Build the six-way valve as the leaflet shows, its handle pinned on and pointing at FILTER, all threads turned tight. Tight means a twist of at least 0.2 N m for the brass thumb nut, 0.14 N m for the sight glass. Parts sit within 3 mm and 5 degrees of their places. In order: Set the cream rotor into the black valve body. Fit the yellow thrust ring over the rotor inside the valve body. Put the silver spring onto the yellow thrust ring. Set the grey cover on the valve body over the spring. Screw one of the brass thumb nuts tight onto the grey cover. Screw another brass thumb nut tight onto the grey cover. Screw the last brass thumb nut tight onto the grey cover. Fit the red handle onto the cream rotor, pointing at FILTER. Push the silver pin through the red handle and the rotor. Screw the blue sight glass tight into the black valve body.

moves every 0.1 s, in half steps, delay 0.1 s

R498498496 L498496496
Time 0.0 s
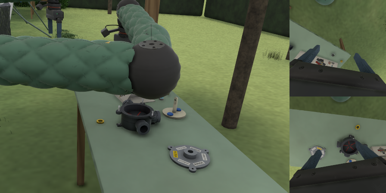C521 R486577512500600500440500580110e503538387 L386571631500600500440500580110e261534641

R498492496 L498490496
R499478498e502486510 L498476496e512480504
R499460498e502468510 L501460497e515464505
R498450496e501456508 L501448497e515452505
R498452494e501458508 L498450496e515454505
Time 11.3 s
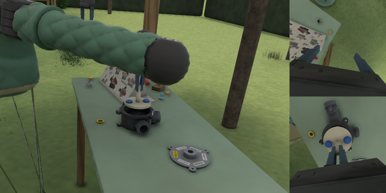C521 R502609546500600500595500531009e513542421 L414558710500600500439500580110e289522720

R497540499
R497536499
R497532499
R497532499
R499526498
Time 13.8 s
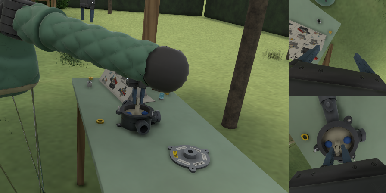C521 R502623546500600500595500531022e514547422 L414559710500600500439500580110e289522720

hold
R497482499 L503502480500500500460
R499464498 L509512458500500500460
R507442491 L520526427500500500460
R520430479 L526538403500500500464
R544440459 L530546388e562496514
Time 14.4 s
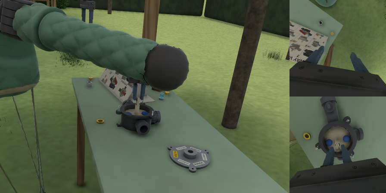C521 R503615546500600500595500531022e512544419 L417563700500600500439500579063e294522721

R566462439 L531548384
R583480423 L532548381
R587492422 L531548386
R590494418 L530550387e597508510
R585496422 L528550389e602502506
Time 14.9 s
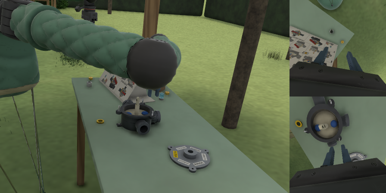C521 R522608529500600500595500531022e500539403 L425576670500600500439499579059e314523724

R575496431 L528550389
R563496442 L528550389
R543494461 L528548389
R525496477 L528550387e627516489
R509496490 L528550389
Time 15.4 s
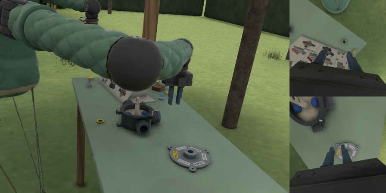C521 R539608514499600500595500531022e494538396 L434590640499600500439499580059e343525724

L527548390
L528550387
R496496502 L528548389e636530458
L528550387
L528548389
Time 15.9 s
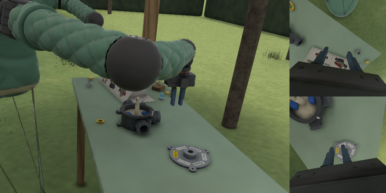C521 R540608513500600500595500531022e493538396 L442603611499600500439499580059e378532714

L528550389
L530550387
L528550387e617546422
L528548389e611540416
L528548389
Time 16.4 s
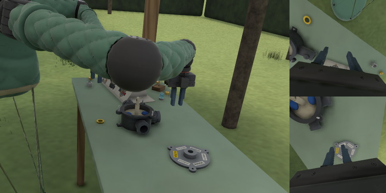C521 R540608513500600500595500531022e493538396 L450617582499600500439499580059e410543696

L528548389
L528550389
L526548394
L524552406e565546411
L519552423
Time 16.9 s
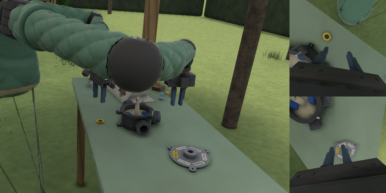C521 R540608513500600500595500531022e493538396 L458631553499600500439499580059e431556672

L511542452
L503528480
L498514494
hold
hold
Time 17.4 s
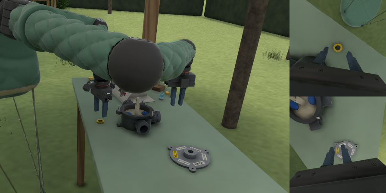C521 R540608513500600500595500531022e494538396 L461639544500600500439500580059e435562665

hold
hold
hold
R496496502 L496496502
R495496504 L496494502
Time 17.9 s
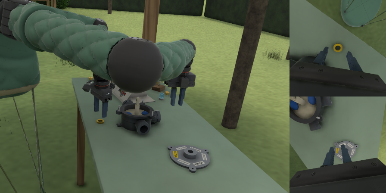C521 R540608513500600500595500531022e494538396 L461639544500600500439500580059e435561665

hold
R496496502
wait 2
L498510501
L499524503
L499536503
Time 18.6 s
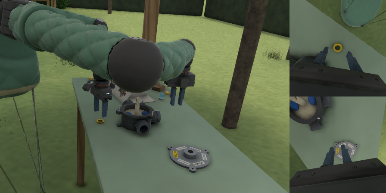C521 R540608513500600500595500531022e494538397 L461640544500600500439500580059e434563665

L499540503502500499500
L499534503
L498522501
L496510500
Le503500497
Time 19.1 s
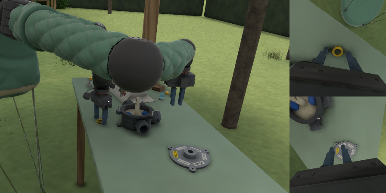C521 R540608513500600500595500531022e494538397 L461649545500600501439499580059e434567664

hold
L498496501499500498460
L498498501499500498460
L498498501500500500460
L497498499500500500460
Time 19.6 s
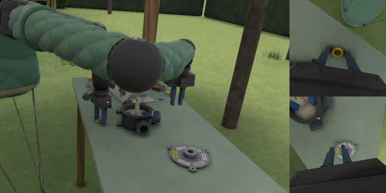C521 R540608513500600500595500531022e494538397 L461649545501600500439500580034e434567665

hold
hold
L498496501
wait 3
L498482501
L498462501
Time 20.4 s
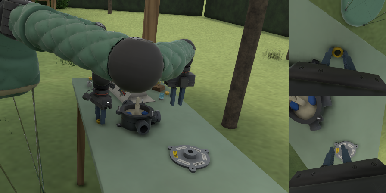C521 R540608513500600500595500531022e494538397 L461648545500600500439500580033e434566665

L500430500
L507404501e510444504
L527390502e513434501
L546390503e514438497
L571406504e515448490
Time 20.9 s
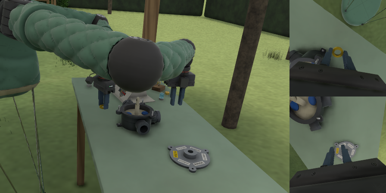C521 R540608513500600500595500531022e494538397 L466625545501600500440500580033e436553666

L592422504
L605440505
L607456504
L604470505
L587484506
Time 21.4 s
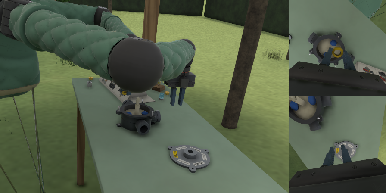C521 R540608513500600500595500531022e494538397 L494611546500600500439500580033e441544660

L554498504e517500472
L527506502
L507506501
hold
hold
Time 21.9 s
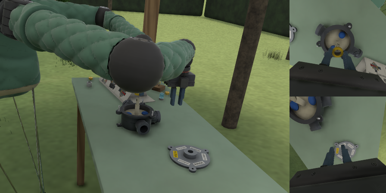C521 R540608513500600500595500531022e494538397 L502612547500600500439500580033e442544658

hold
L497504497
L497510497
L497518497
L497526499
L497534499
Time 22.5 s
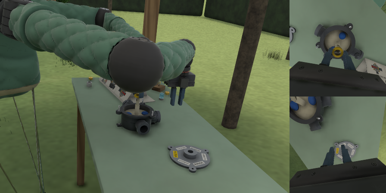C521 R540608513500600500595500531022e494538397 L502616546500600500439500580033e442547657

L497540499
L497546499
L498550501e502534488
L498548501e502530488
L496548500e502530488
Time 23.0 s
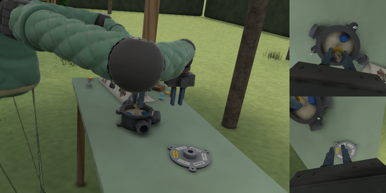C521 R540608513500600500595500531022e494538397 L502629546500600500439500580033e442554656

L496540500e502528488
L498528501e502524488
L498518501e501520491
L496510502e503514490
Le503508492
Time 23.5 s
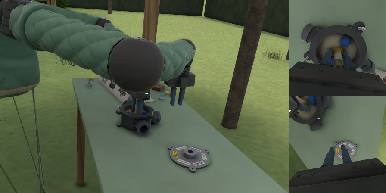C521 R540608513500600500595500531022e494538397 L502636546500600500440500580033e442558655

hold
hold
hold
L498500501500500500514
hold
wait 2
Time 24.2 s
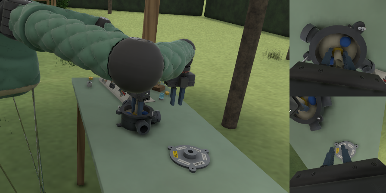C521 R540608513500600500595500531022e494538397 L502637546500600500439500580047e442558655

hold
hold
L496478500
L496456500
L496426502
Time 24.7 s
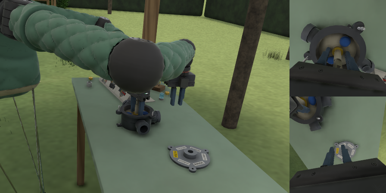C521 R540608513500600500595500531022e494538397 L502633546500600500440500580047e442556656

L495408504500500500508e504454505
L487394516e498446516
L476398531e487450531
L458428562e466466559
L443460588e448480579
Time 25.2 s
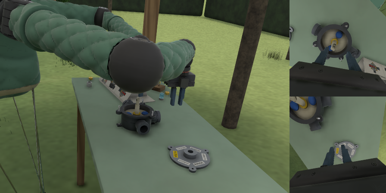C521 R540608513500600500595500531022e494538397 L497609553501600500440500580055e438543665

R496496502 L430496604e436500586
L427514612e424506594
L428522611
L427524612
L426524610
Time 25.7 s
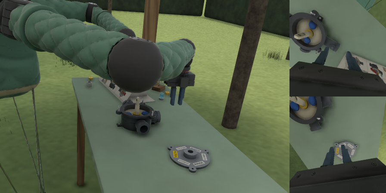C521 R540608513500600500595500531022e493538396 L479612581501600500440500580055e416543690

L426524610e400512579
L428524609e396508574
L428524609e392502570
L426524610499500503500e384504566
L427522612e380506560
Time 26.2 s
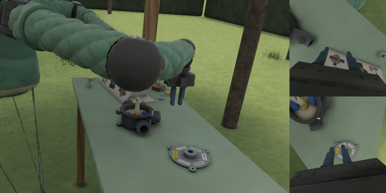C521 R540608513500600500595500531022e493538396 L461619610500600500440500580055e386544710

L428522611e378508551
L428524609e374504547
L426524610e373502538
L428522611e371498533
L428524609e373502523
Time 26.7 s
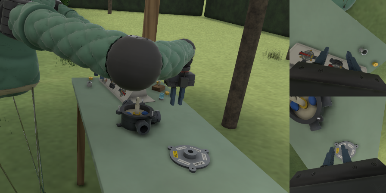C521 R540608513500600500595500531022e493538396 L442626639500600499440500580055e351544722

L431524606e381498516
L436530597
L447534578
L466530550
L483526526
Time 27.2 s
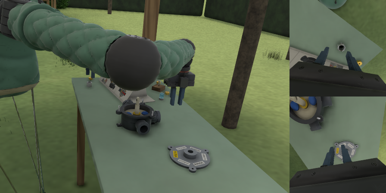C521 R540607513500600500595500531022e493538396 L428634661500600499440500580055e325545725

L495516509
hold
L497498499
hold
hold
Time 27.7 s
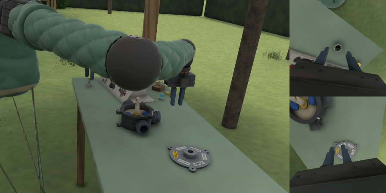C521 R540608513500600500595500531022e493538396 L428636662499600500440500580055e324546725

hold
L498510501
L498526501
L497540499
L497544499501498497500e516518498
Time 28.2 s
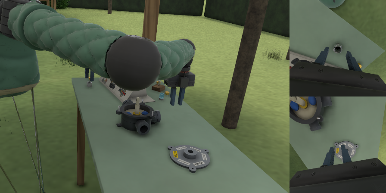C521 R540608513500600500595500531022e493538396 L428641662499600500440500580055e325549725

L498536501
L498522501
L496512500
hold
hold
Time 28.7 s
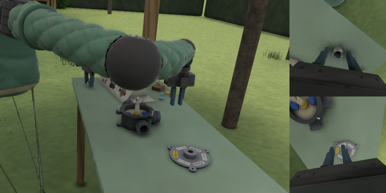C521 R540608513500600500595500531022e493538396 L428647662500600500439500579055e325551724

L498498501500500500460
L498498501500500500460
L498498501500500500460
L497498499500500500461
hold
hold
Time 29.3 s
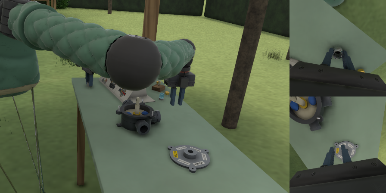C521 R540608513500600500595500531022e493538396 L428647662500600500439500579030e326551724

L498498501
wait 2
L500486496
L506472487
L521458466
L534450441
L550452417e603494493
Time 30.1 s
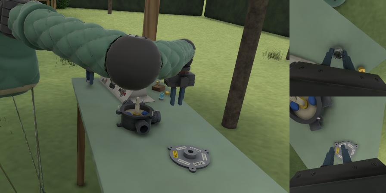C521 R540607513500600500595500531022e493538396 L431641657500600500439500579030e333550724

L559462405e620494488
L565464398500502500500
L564466396
L562466397e628506465
L562466397e630500458
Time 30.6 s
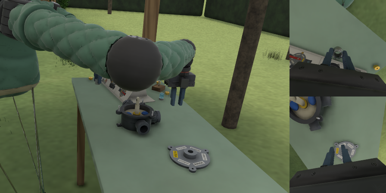C521 R540608513500600500595500531022e493538396 L447632631500600501439499580030e365549719

L564464396e628498453
L564466396e625502445
L564466396e620500440
L564466396e614500436
L564466396e613498428
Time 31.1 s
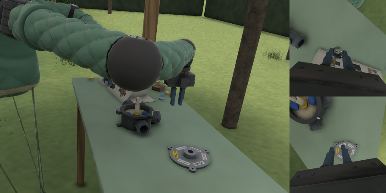C521 R540608513500600500595500531022e493538396 L465624604500600501439499580030e397548704

L563466399e605500425
L560468398e601498420
L562466397e597496415
L564464396e595492410
L564466396e588492408
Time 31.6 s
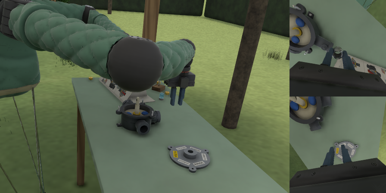C521 R540608513500600500595500531022e493538396 L482615577500600500439499580030e423546683

L563466399
L562466402
L554474409
L545486424
L528498452e534504445
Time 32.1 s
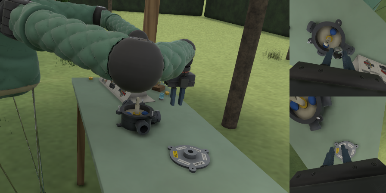C521 R540608513500600500595500531022e494538396 L499609551500600501439499580030e440544661

L513506478
L503506492
hold
hold
hold
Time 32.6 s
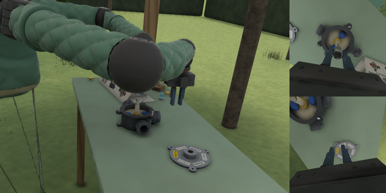C521 R540607513500600500595500531022e494538396 L502610546500600500439500580030e442545657

L497504499
L497510499
L496522500
L496532502
L496544502
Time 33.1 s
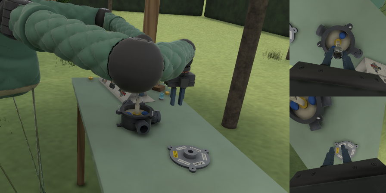C521 R540608513500600500595500531022e494538396 L502614546500600500439500580030e442548657

L498550501
L497554499
L497554499e502532488
L496548500
L496536502
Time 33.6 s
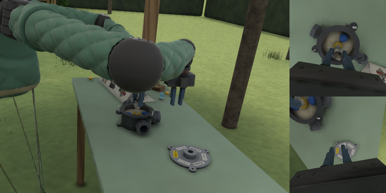C521 R540608513500600500595500531022e494538396 L502628546500600500439500580030e442555656

L496522502
L496510502
hold
hold
L497498499500500500513
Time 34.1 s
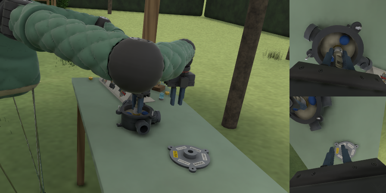C521 R540608513500600500595500531022e494538396 L502632546500600500439500580030e442557656

hold
hold
L498498501
hold
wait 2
R506506487500502500540 L496480502
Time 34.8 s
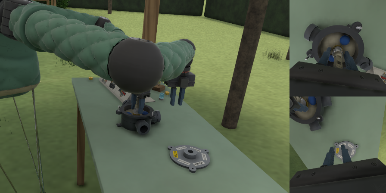C521 R540608513500600500595500531022e494538396 L502633546500600500439500580043e442557656

R516522470500504500540 L496460502
R529544445500504500540 L497432499e507466497
R539560426500506500536 L498412501e506458500
R543570415500506500500 L498396512e501452508
R546574417499506498500 L497394529e492448523
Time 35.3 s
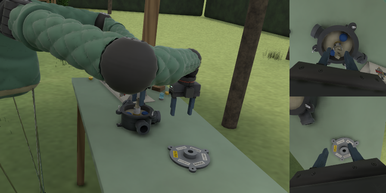C521 R547619501499600500596501527077e488537391 L502618547500600500440500580043e442548658

R537572431499506498500 L498410559e481454538
R531568444500506500500 L500424591e464462560
R517552467500504500500 L499444610e454474568
R507530486 L500450617
R500516494 L499456621
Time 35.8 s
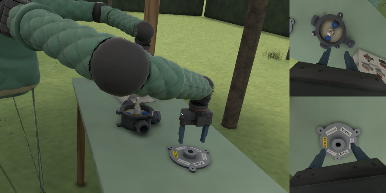C521 R556636486499600500597501523079e486538389 L502598567500600500439500580043e431537675

L500456617
L501458618500500500500
L501458618e445480555
L501460618
L501458618
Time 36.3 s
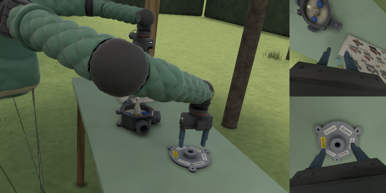C521 R556637486499600500597500523079e485538389 L503587598500600500440500580043e414531692

L501458620
L501458618e450482537
L499458621
L499458619
L499458621
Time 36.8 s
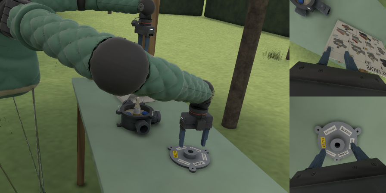C521 R556637486500600500597500523079e486538389 L504577629500600500440500580043e398527704

L500456617
L499462604e470486516
L499470589
L500478563
L497486536
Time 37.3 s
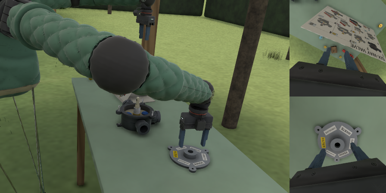C521 R556637486500600500597500523079e486538389 L504568657500600499440500580043e388524709

L498492516
hold
hold
hold
R496508502
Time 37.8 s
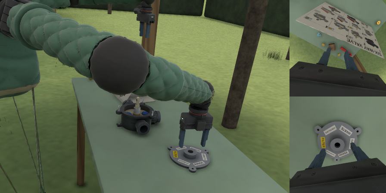C521 R556637486499600500597501523079e486538389 L505567660500600500440500580043e388523709

R496520500
R496534500499502498500
R497538499
R497532499
R497518499
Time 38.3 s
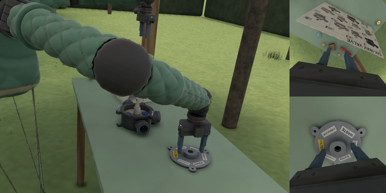C521 R556646486500600500598500522079e488539391 L505567660500600500440500580043e388523709

R496508502
hold
L496496502
R497496499500500500460
R497496499500500500460
